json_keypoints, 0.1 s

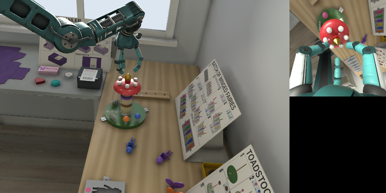R 593 -85 262, -7 -17 -98, -40 -90 18, 53, tips 0 -35 152, 30 17 153, -30 17 152. Base. Camera -110 -695 785, 66 47 -58, 63 -77 10
{"arm": {"points": [601.0, -65.4, 380.0, 607.5, -52.7, 255.5, 578.5, -117.9, 268.4], "thumb": [0.0, -34.7, 152.3], "index": [30.1, 17.4, 152.5], "middle": [-29.6, 17.1, 152.5]}, "base": [0.0, 0.0, 0.000]}

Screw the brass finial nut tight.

{"arm": {"points": [584.6, -63.7, 403.9, 593.2, -51.6, 279.3, 554.3, -112.7, 292.4], "thumb": [0.0, -35.3, 152.3], "index": [30.9, 18.1, 152.4], "middle": [-30.0, 17.4, 152.4]}}
